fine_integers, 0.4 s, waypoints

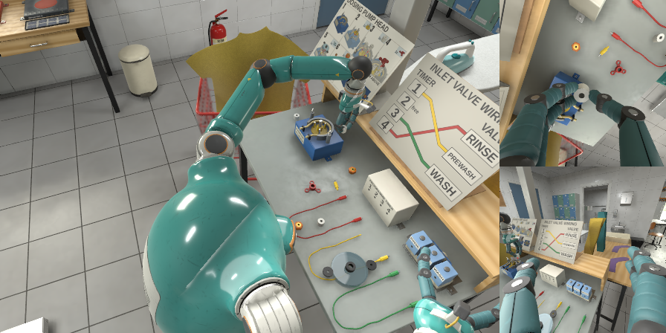R 376 -326 427, 88 47 -7, 48 -88 4, 126, tips 0 -75 146, 12 74 147, -12 74 147. L 524 290 221, 0 0 -100, -88 -47 0, 15, tips 0 17 145, 12 -15 147, -12 -16 147. Base. Camera -79 -435 1050, 21 61 -76, 94 -34 -1
37556,-32554,42683,-20227,-5543,-19059,12610,0,-7488,14559,1151,7362,14674,-1151,7362,14674,52382,29036,22070,-26898,16212,73,1501,0,1696,14517,1151,-1461,14685,-1151,-1570,14654,0,0,0

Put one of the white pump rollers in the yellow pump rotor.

37552,-32524,42679,-20236,-5542,-19060,12610,0,-7487,14559,1151,7360,14675,-1152,7360,14675,51612,41009,20176,-27918,14369,185,36,0,1275,14366,1151,-1135,14522,-1151,-1162,14492,1,0,0
